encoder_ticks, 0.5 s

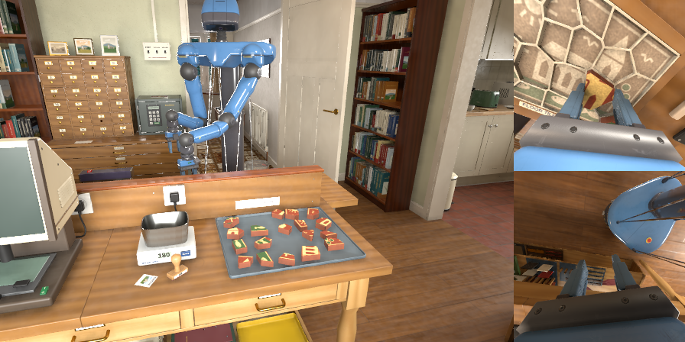R joints 11 -24 136 0 -113 -61, 271 -253 93, 0 0 -100, -77 64 0, 46. L joints -19 39 49 0 -88 -112, 619 29 42, 0 0 -100, 75 -66 0, 51. Torso joints 691. Base. Camera 1982 786 642, -91 -26 -34, -27 96 0
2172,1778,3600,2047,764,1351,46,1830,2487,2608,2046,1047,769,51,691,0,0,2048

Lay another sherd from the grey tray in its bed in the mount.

2172,1778,3600,2047,764,1351,46,1830,2490,2597,2048,1058,768,66,691,0,0,2048
